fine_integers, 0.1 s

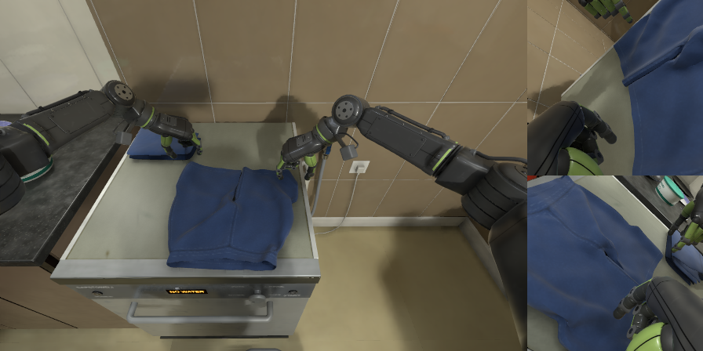R 550 -84 64, 4 0 -100, 3 100 0, 37, tips 15 11 125, 15 83 125, 6 44 74, -10 40 66, -21 39 59. L 634 228 74, 17 0 -99, -17 98 -3, 38, tips 15 -10 124, 15 -83 125, 7 -43 75, -10 -40 66, -21 -39 60. Base. Head 0 46. Camera 105 1 529, 69 0 -72, 0 -100 0
55033,-8367,6408,396,30990,-53,3713,1493,1114,12472,1528,8301,12541,646,4353,7416,-954,3996,6599,-2115,3928,5937,63402,22802,7417,-2651,29632,-232,3763,1473,-1047,12401,1465,-8271,12511,660,-4349,7455,-950,-3983,6636,-2084,-3897,5966,0,0,0,-3,8014

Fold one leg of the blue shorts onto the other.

55032,-8350,6413,398,30991,-55,3218,1496,1764,12472,1530,7704,12540,570,4353,7445,-955,3996,6604,-2091,3932,5921,63377,22824,7419,-2654,29631,-230,3257,1477,-1702,12402,1467,-7672,12512,658,-4345,7459,-956,-3982,6647,-2145,-3901,5884,-2,-1,-2,-4,8016
